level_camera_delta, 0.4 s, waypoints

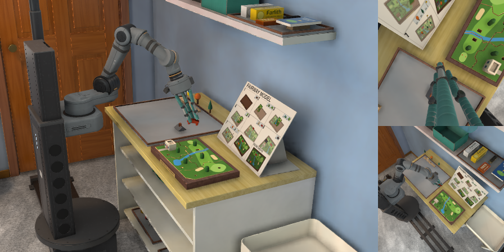R 20 865 2117, 37 92 -14, 10 -19 -98, 25. Base. Camera 975, 0 39 92, 100 0 0

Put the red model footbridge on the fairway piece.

R517502388500549500496 B500500500
